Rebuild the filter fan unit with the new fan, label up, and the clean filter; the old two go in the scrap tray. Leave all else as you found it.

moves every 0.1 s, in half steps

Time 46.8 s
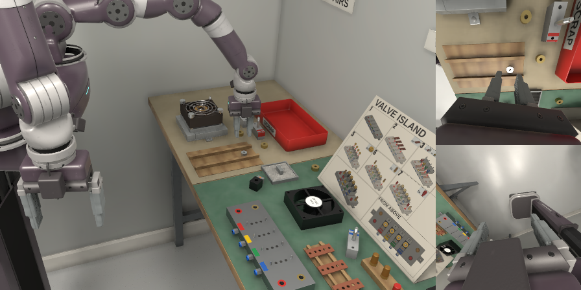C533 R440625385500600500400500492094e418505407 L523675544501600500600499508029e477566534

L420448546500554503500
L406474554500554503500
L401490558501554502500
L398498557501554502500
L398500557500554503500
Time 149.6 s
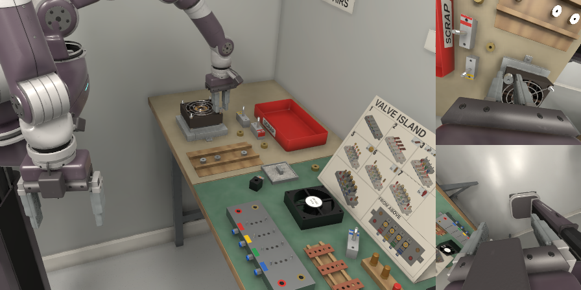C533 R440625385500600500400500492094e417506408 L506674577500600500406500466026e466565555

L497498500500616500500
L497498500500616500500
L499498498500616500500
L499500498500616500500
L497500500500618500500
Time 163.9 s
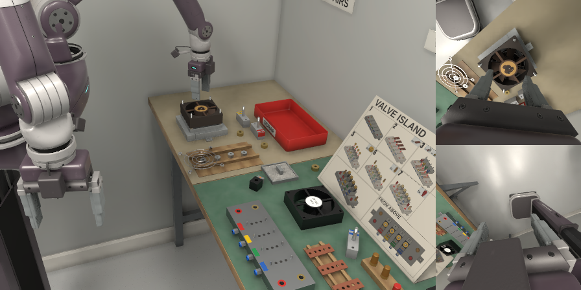C533 R440625385500600500400500492094e416507409 L489664585500600500542500591063e456551560

L496498498 B501500500
L493498498 B502501500
L493498498 B503501500
L492498499 B504501500
L489498498 B505501500
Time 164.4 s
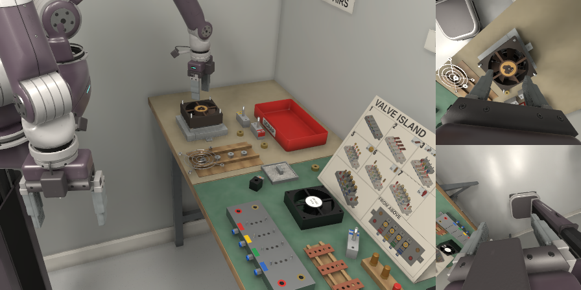C533 R441625386500600500400500492094e417507409 L489663585500600500542500591063e456550560

L485498496 B506501500
L485498496 B507501500
L485498496 B508501500
L482498496 B509502500
L478498497 B510502500
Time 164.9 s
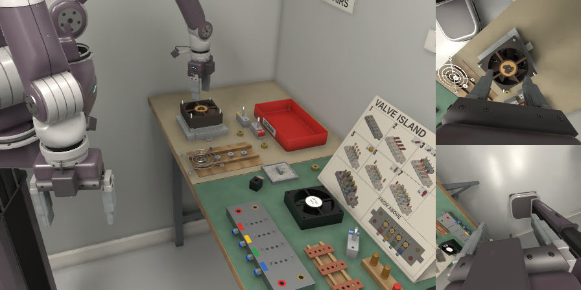C533 R445625386500600500400500492094e421507410 L489663585501600500542500591063e459548561

L476500495 B511502500
L476500495 B511502500
L475498493 B512502500
L472498493 B512502500
L471498494 B513503500
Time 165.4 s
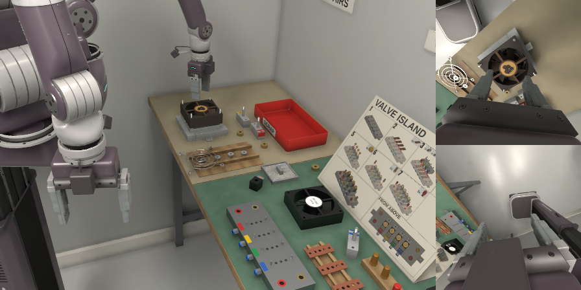C533 R452625388500600500400500492094e427507411 L489663585501600500542500591063e462546563

L471498494 B514503500
L471498494 B515503500
L471498494 B515503500
L468498494 B515503500
L467500492 B516503500
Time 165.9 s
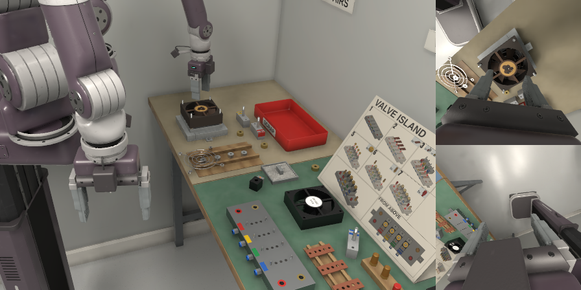C533 R460625390500600500400500492094e436507413 L489663585501600500542500591063e467543565

L467498492 B516503500
L467498492 B516503500
L466498495 B516503500
L465498493 B517503500
L465498493 B517503500
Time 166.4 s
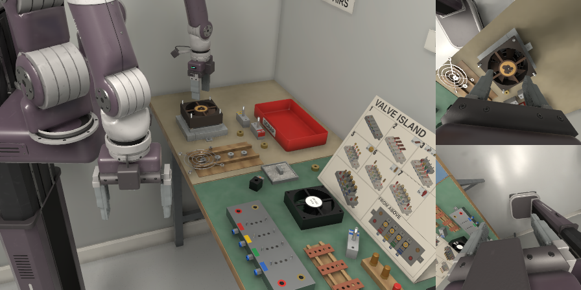C533 R469625391500600500400500492094e445507415 L489663585501600500542500591063e472541568

L467500492 B516503500
L467500492 B516503500
L465498493 B517503501
L465498493 B517503501
L468498494 B516503500
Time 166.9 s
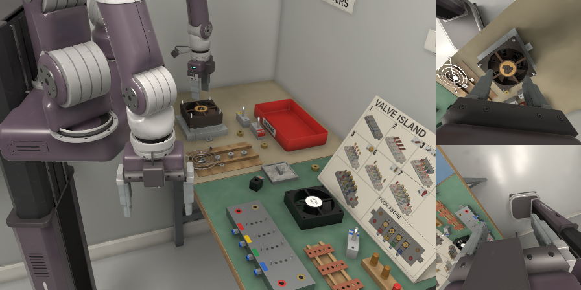C533 R478625393500600500400500492094e454507417 L489663585501600500542500591063e476539571

L468500491 B515503500
L468498494 B515503500
L468498494 B515503500
L470500493 B514503500
L474498495 B513503500
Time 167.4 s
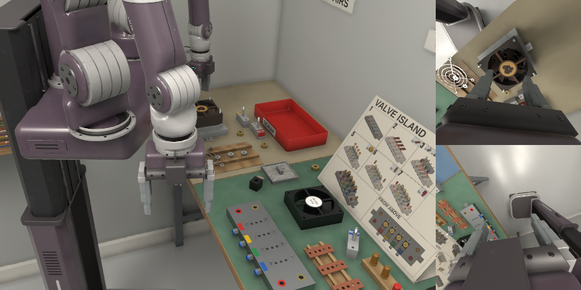C533 R486625395500600500400500492094e462507418 L489664585501600500542500591063e480538573

L474498495 B513502500
L472500493 B513502500
L475498493 B512502500
L476498495 B511502500
L479500495 B510502500
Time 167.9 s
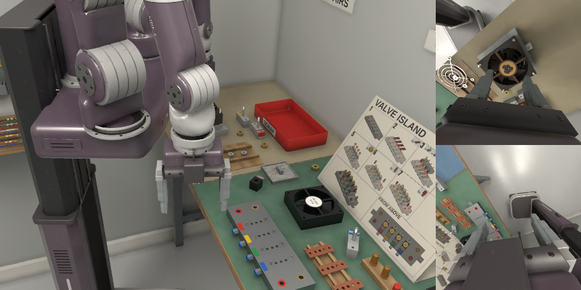C533 R493625396500600500400500492094e469507420 L489663585500600500542500591063e482538575

L482498496 B509502500
L482498496 B508502500
L482500496 B507502500
L485500496 B506501500
L488498497 B506501500
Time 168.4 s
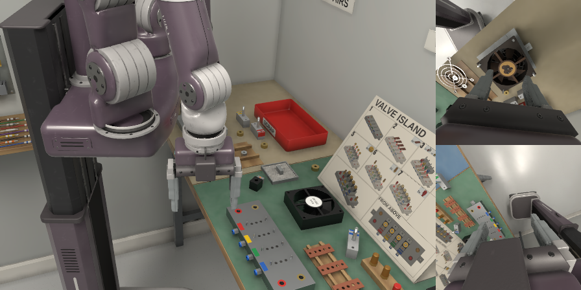C533 R497625397500600500400500492094e473507421 L489663585500600500542500591063e483537576

L489498495 B505501500
L493500498 B504501500
L494500499
L494498499 B501500500
hold
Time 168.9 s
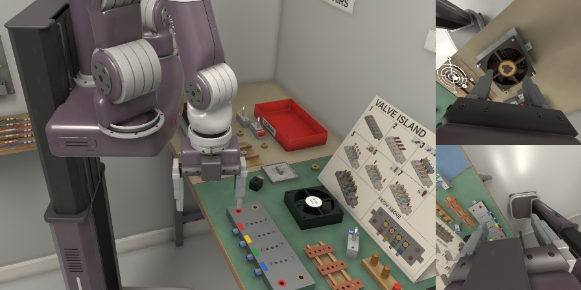C533 R499625398500600500400500492094e475507421 L489663585500600500542500591063e484537575

hold
hold
hold
hold
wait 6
L500500497
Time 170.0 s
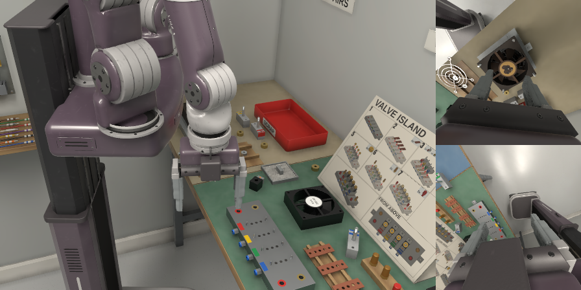C533 R499625398500600500400500492094e475507421 L489663585500600500542500591063e484537575

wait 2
L500498500
hold
L500500500
L499512498
L499526498
L500550497
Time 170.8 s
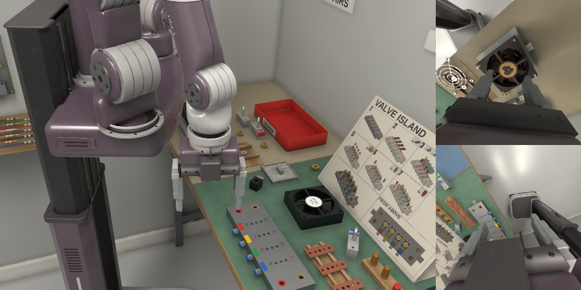C533 R499625397500600500400500492094e475507421 L489666585500600500542500591063e484540576

L499566496
L500552497
L499530498
L499512498
hold
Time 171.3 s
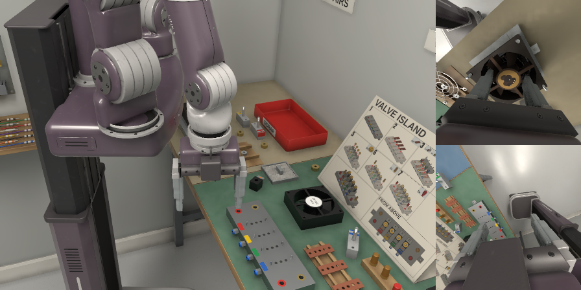C533 R499625398500600500400500492094e475507421 L489678585500600500542500591063e484552576

hold
hold
L500500500500500500460
L500500500500500500460
L499498498500500500460
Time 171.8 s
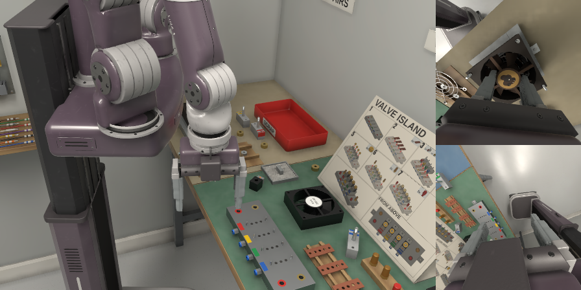C533 R499625398500600500400500492094e475507421 L490678585500600500542500591051e484552576

L499498498500500500490
L499498498500500500490
L500498500500500500490
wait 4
L499494498
L499486498
L500474500
L499464498
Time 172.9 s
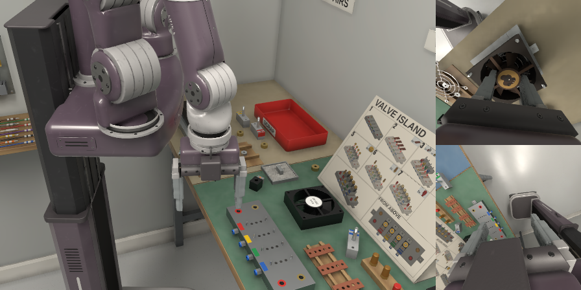C533 R499625398500600500400500492094e475507421 L490676585501600500542500591051e484549575

Re498500501 L499452498e504454505
Re497500502 L499446498e505448506
L499446498
L506448501
L545460507
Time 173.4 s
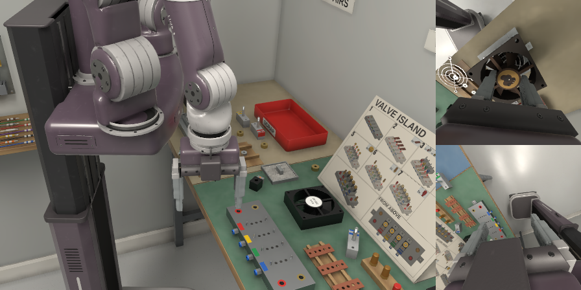C533 R499625398500600500400500492094e475507421 L490662585501600500542500591051e484536575

L585474514
L607488521
L614494520
L614498520
L611498520
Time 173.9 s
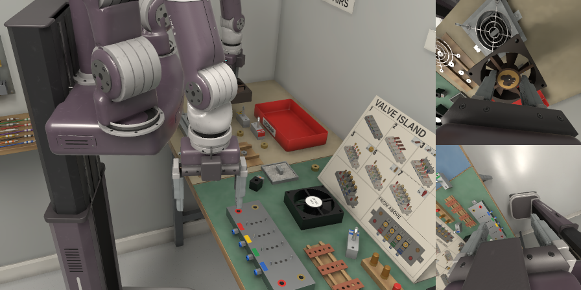C533 R499625398500600500400500492094e475507421 L517659590499600500542501591051e499537572

L611496520
L611496520
L611498520
L611500520
L607514521500498497500
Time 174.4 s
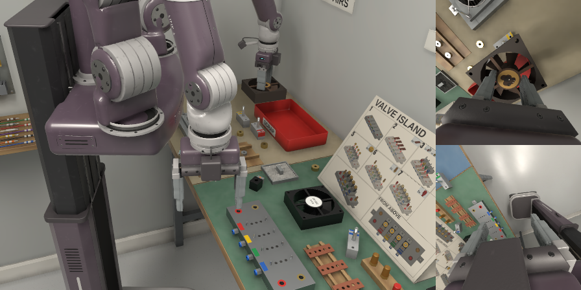C533 R499625398500600500400500492094e475507421 L548659596499600500542501591051e513547571

L599532519
L574556513
Re498500501 L545566507e530580507
L520544503e515548504
Le506516501
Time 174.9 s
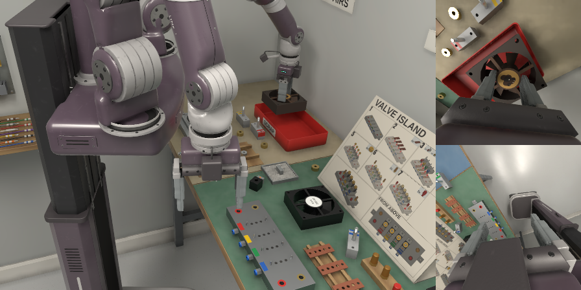C533 R500625398500600500400500492094e474508422 L565672600500600500541500591051e523567572

hold
hold
hold
hold
hold
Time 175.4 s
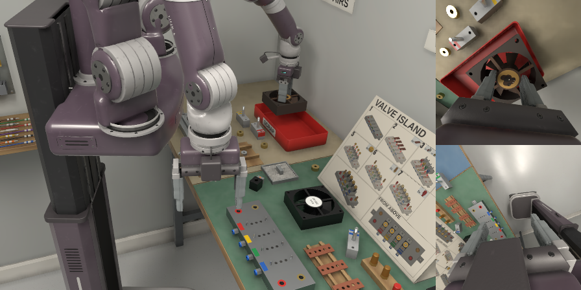C533 R499625398500600500400500492094e474508422 L565672600500600500541500591051e523567572

hold
hold
hold
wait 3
L495506496
L495522494500502500500
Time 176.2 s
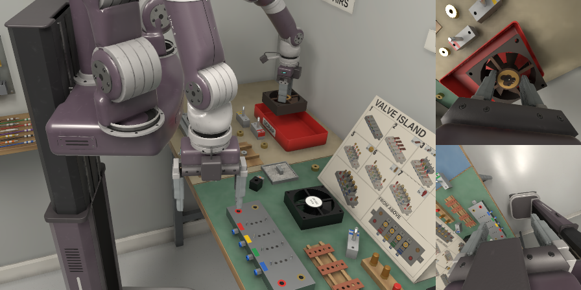C533 R499625398500600500400500492094e474508422 L565673600500600500541500591051e523567572

L496548495
L498564497
L497554500
L498532501
L497514500
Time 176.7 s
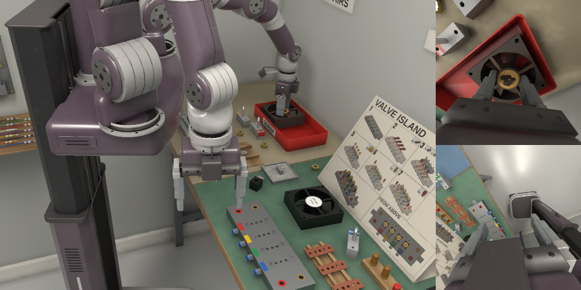C533 R499625398500600500400500492094e474508422 L565687599500600500542500591051e524580572

L498504497
hold
L499498498500500500513
hold
hold
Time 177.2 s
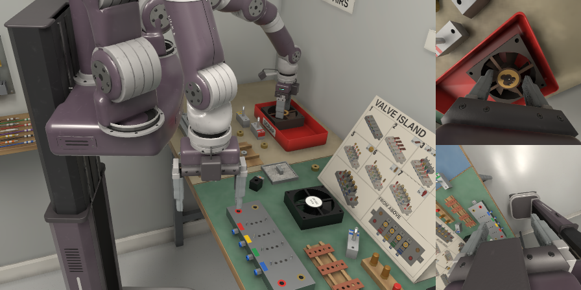C533 R499625398500600500400500492094e474508422 L565688599500600500542500591064e524581572

hold
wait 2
L497476500
L496452498502500499460
L485430493
L467422485
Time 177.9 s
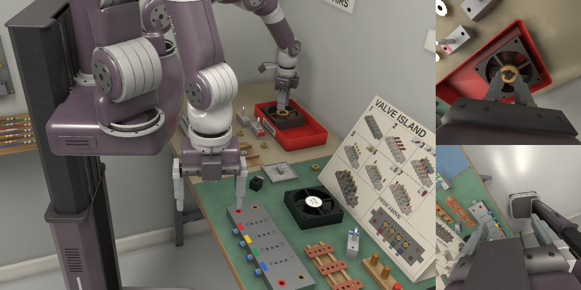C533 R499625398500600500400500492094e474508422 L564679599501600501542499591024e523571572

L438432476
L412452468
L398474463
L393490459
L392498458
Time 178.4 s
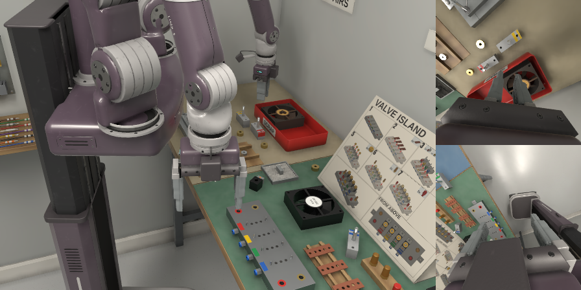C533 R499625397500600500400500492094e474508422 L541668590501600501542499591024e514549570

L392500461
L390500459
L393500459
L401506463
Re502500499 L415520468e459512498
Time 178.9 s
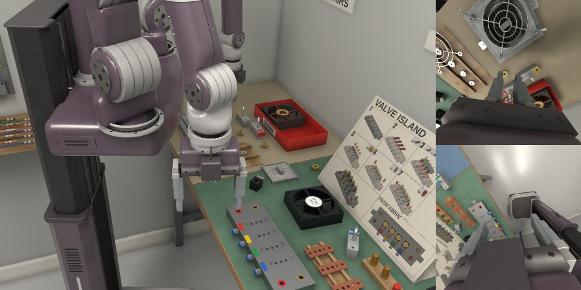C533 R499625397500600500400500492094e475508421 L512669579501600501542499591024e503543571

Re503500498 L450546480e470544493
L483566490498500501500
L499570498
L501562502
L498540501
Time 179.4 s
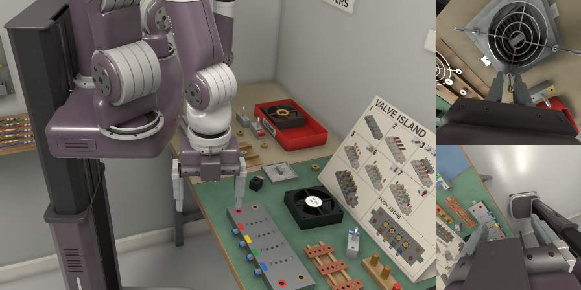C533 R499625398500600500400500492094e475507421 L506685577500600500542500591024e502558573

L497518500
Le477510475
L499500498e475508473
Le479506478
Le482504479
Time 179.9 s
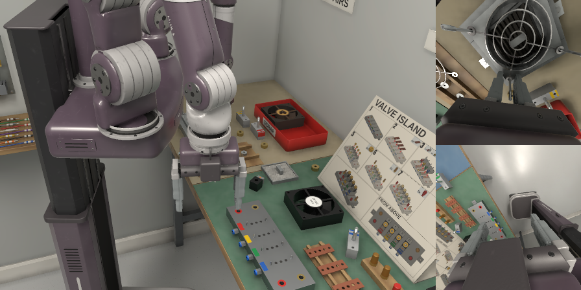C533 R499625397500600500400500492094e475507421 L506687577500600500542500591024e502561572

L500500500500500500476
hold
hold
hold
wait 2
L498494497
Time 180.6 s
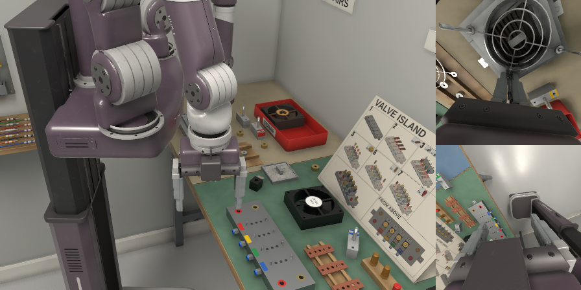C533 R499625398500600500400500492094e475507421 L506687577500600500542500591012e502561572

L498486497
Re498500501 L498470497e505472504
Re497500502 L498456497e506458505
L498450497
L498448497
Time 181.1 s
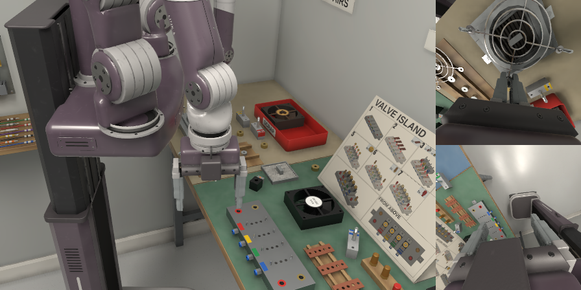C533 R499625398500600500400500492094e475508421 L506679577500600500542500591012e502552572

L498446497
Re498500501 L501446492e496450488
L526458461
L555474433
L567490416500498500500
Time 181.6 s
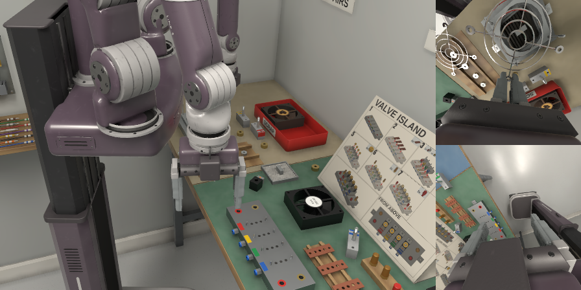C533 R499625398500600500400500492094e474508422 L512667569500600500542500591012e505541564

L571498411
L572498409e538504413
Re502500499 L574498411e520508409
L572504412e517516415
L566520414e534530428
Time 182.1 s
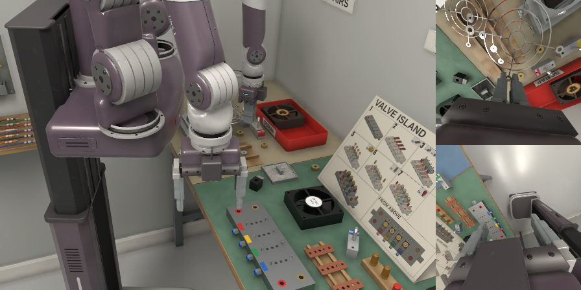C533 R499625397500600500400500492094e474508422 L531668545500600501541499591012e516542541

L554552428499498498500
L542580449
L523596473
L507598492
L498568501
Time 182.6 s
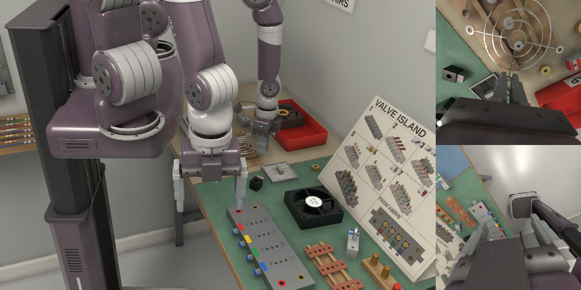C533 R500625397500600500400500492094e474508422 L540689533499600501540500591012e526563532

L498532501
hold
L497502500500500500512
hold
hold
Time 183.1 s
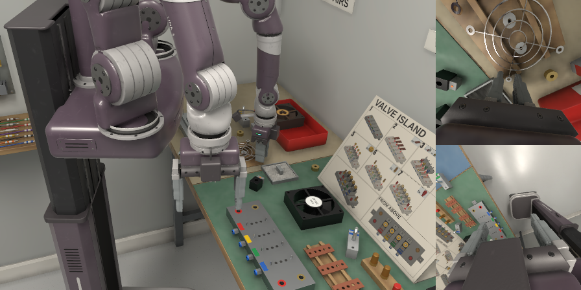C533 R499625397500600500400500492094e474508422 L540693533500600500540500592024e527568532

hold
hold
hold
hold
L498484501
L498464501499502498500
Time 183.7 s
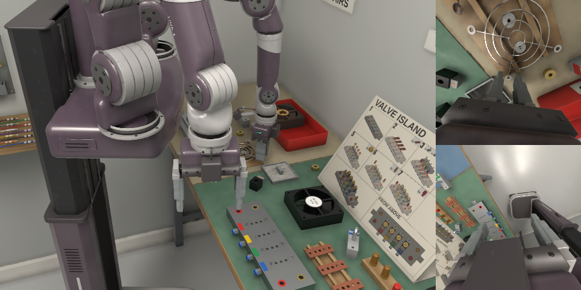C533 R499625397500600500400500492094e474508422 L540691533500600500540500591024e527566533

L495434504500512500500
L489408513500524500500
L473410537500530500500
L457428564500530500500
L444458583501530502500
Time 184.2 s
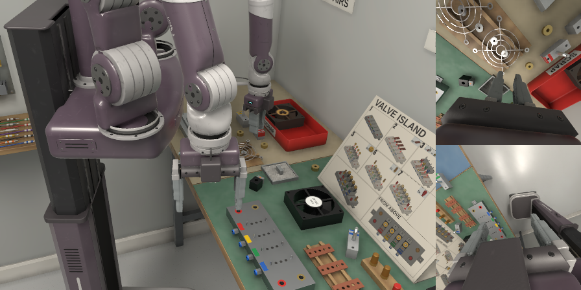C533 R499625397500600500400500492094e474508422 L533670543501600500560499580024e520546539

Re502500499 L440484594501530502500e457482574
Re503500498 L438496598500530503500e447496576
Re503498498 L435498597500530503500e437502573
L434498596500530500500e442502573
L434500596502530499500e449502572
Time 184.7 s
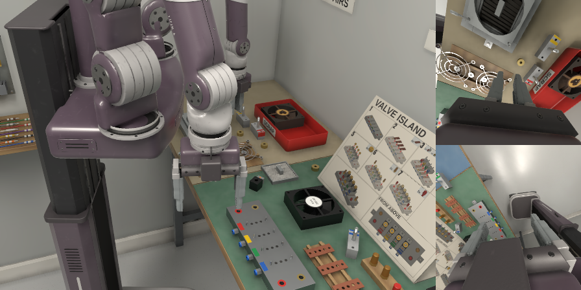C533 R499625397500600500400500492094e475508421 L516669569501600499580500559024e506544559

Re502500499 L434508596503532500500e446510572
L436520592501532502500e451520571
Re500502500 L448546578501530502500e466548565
L461572558503528500500
L476578532503518500500
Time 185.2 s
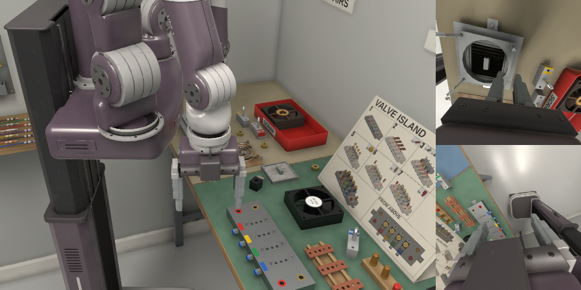C533 R499625398500600500400500492094e475508421 L503682589500600500594500535024e496554578

L493566510
L498542501
L499520498
L499506498
hold
